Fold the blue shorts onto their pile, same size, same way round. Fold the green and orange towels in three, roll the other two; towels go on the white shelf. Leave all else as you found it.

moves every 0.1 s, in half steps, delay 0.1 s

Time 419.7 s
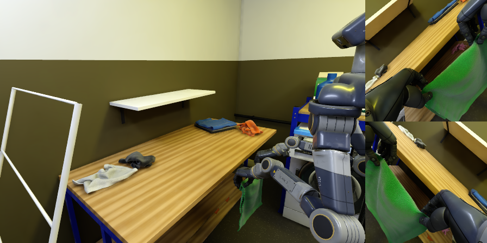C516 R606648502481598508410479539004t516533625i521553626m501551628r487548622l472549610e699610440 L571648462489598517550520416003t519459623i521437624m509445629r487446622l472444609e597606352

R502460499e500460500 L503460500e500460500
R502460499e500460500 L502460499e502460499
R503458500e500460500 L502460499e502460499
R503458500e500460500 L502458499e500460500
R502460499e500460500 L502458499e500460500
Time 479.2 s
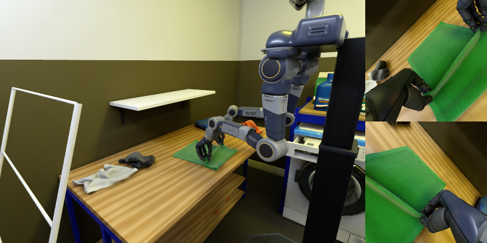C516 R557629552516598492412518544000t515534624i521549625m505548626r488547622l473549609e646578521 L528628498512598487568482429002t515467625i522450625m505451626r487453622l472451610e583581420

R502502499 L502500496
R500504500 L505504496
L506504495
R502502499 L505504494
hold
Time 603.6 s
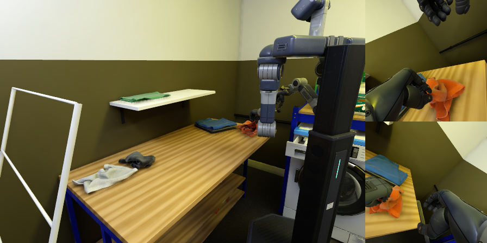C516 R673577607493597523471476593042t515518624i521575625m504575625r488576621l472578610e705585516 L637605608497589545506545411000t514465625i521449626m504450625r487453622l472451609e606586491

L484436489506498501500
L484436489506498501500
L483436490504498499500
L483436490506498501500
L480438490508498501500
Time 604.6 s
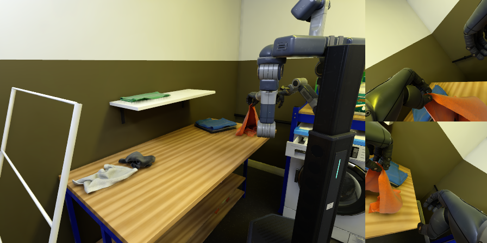C516 R673577607493597523471476593042t515518624i521575625m504575625r488576621l472578610e705585516 L626570604494581559508559420000t514465625i521448626m504450625r487453622l472451609e606586490

L470440493514500502500
L471440491514498502500
L471440491514496502500
L470440493514498502500
L471442491513500500500
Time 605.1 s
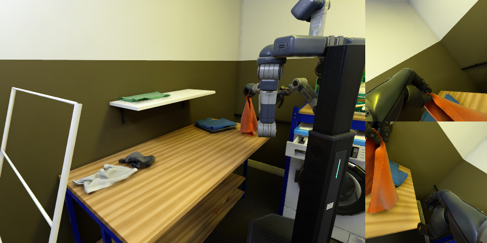C516 R673577607493597523471476593042t515518624i521575625m504575625r488576621l472578610e705585516 L618553603492572569508569428000t514464625i521448626m504450626r487453622l472451609e607586492

L471442491514500502500e515498514
L472440493514500502500e516498515
L472440493514500502500e511498519
L469442495516498501500e511498522
L471444494516500501500
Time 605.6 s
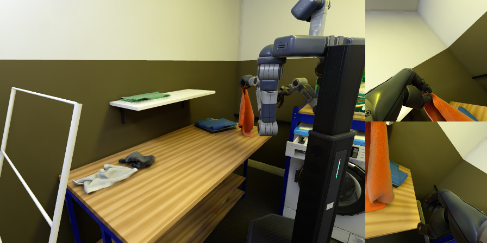C516 R673577607493597523471476593042t515518624i521575625m504575625r488576621l472578610e705585516 L610537602491563577507578438000t514464625i521448626m504450626r487453622l472451609e610585497

L471444494514500502500
L474450495511500502500
L479462495511500502500
L485472496508500501500
L492484496
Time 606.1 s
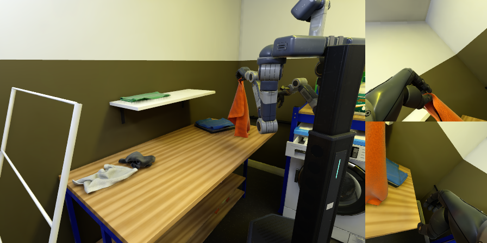C516 R673577607493597523471476593042t515518624i521575625m504575625r488576621l472578610e705585516 L603524602490553584506585447000t514464625i521448626m504450626r487453622l472451609e612584503

hold
hold
hold
hold
hold
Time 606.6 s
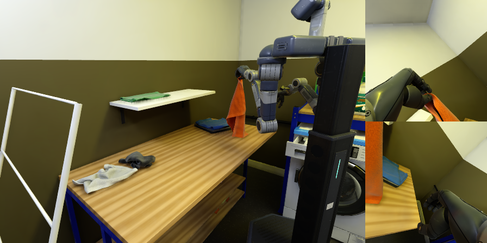C516 R673577607493597523471476593042t515518624i521575625m504575625r488576621l472578610e705585516 L602523601490553584506585447000t514464625i521448626m504450626r487453622l472451609e612584504

L502500499
hold
hold
hold
hold
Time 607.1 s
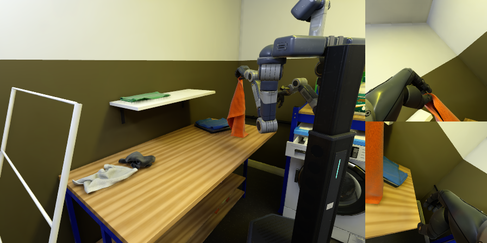C516 R673577607493597523471476593042t515518624i521575625m504575625r488576621l472578610e705585516 L602523602490553584506585447000t514464625i521448626m504450626r487453622l472451609e612584504

R500498497
R500492497e500492500 L500492497e500492500
R500478497e500480500 L500478497e500480500
R500464497e500466503 L500464497e501466502
R500454497e499462508 L500452497e503458508
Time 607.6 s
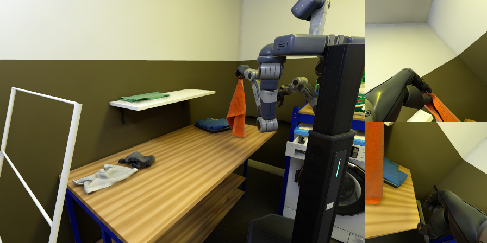C516 R673574607493597523471476593042t515518624i521575625m504575625r488576621l472578610e705581516 L602520602490553584506585447000t514464625i521448626m504450626r487453622l472451609e612580504

R500448497e497460512 L500446497e505456514
R500454500e498460507 L500452497e502458506
R500458500e500460503 L500458497e500458500
R500460497e500460500 L499460496e498460497
R500458497e500460500 L499460496e499460498
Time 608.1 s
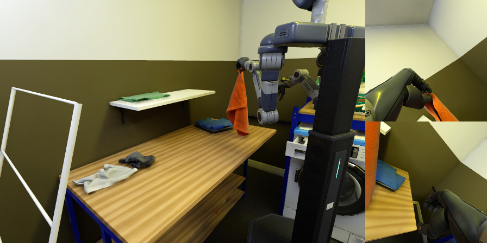C516 R673561607493597523471476593042t515518624i521575625m504575625r488576621l472578610e704570518 L602507602490553584506585447000t514464625i521448626m504450626r487453622l472451609e613568506

R500458497e500460500 L500458497e500460500
R500458497e500460500 L500458497e500460500
R500462497e500460497 L500462497e499460496
R500474497e504458485 L500472497e494464482
R500488497e503474488 Le494480485
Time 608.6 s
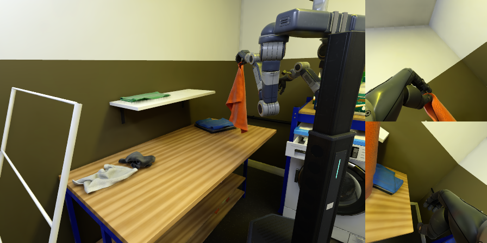C516 R673550607493597523471476593042t515518624i521575625m504575625r488576621l472578610e705558517 L602496602490553584506585447000t514464625i521448626m504450626r487453622l472451609e612557504

hold
hold
hold
hold
hold
